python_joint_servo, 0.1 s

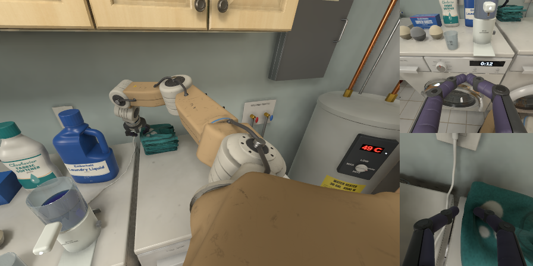R joints 105 53 -115 58 -66 -21 -129, 513 -661 83, 30 -54 -79, -77 -63 14, 25, tips 0 -21 146, 0 20 147. L joints 7 26 -28 138 -46 -43 142, 338 31 61, 54 -73 -41, -81 -59 0, 0, tips 0 7 145, 0 -7 146. Torso joints 458. Base. Head -75 32. Camera 48 -88 500, 23 -82 -52, -96 -27 0
right.servo_j([1.838, 0.930, -2.005, 1.020, -1.150, -0.361, -2.245])
right.gripper.move(0.025)
right.move_thumb(0.000, -0.021, 0.146)
right.move_index(0.000, 0.020, 0.147)
left.servo_j([0.122, 0.457, -0.487, 2.405, -0.807, -0.754, 2.470])
left.gripper.move(0.000)
left.move_thumb(0.000, 0.007, 0.145)
left.move_index(0.000, -0.007, 0.146)
torso.move(0.458)
base.move(0.000, 0.000, 0.000)
head.move(-1.302, 0.550)

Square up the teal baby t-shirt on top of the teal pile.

right.servo_j([1.842, 0.946, -1.990, 1.028, -1.145, -0.353, -2.225])
right.move_thumb(0.000, -0.022, 0.146)
right.move_index(0.000, 0.021, 0.147)
left.move_thumb(0.000, 0.004, 0.144)
left.move_index(0.000, -0.003, 0.145)
